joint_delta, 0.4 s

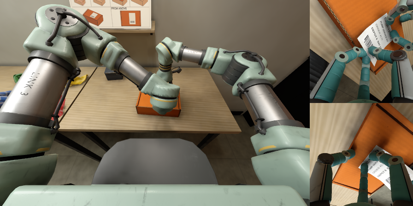R joints 93 16 -91 80 -124 108 35, 556 -49 91, 3 0 -100, -100 9 -3, 31, tips 0 -23 146, 16 18 145, -16 18 145. L joints 111 3 -112 124 -137 89 95, 426 -38 97, 48 -4 -87, 87 -8 48, 15, tips 0 25 145, 5 10 141, -4 10 143. Torso joints 268. Base. Head 0 50. Camera 101 0 519, 64 0 -77, 0 -100 0

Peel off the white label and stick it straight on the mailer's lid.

R488500495498493490503509t500495502i509494504m490494503 L500501504505506499499521t500484493i466507469m536508465 B500500500 E499500
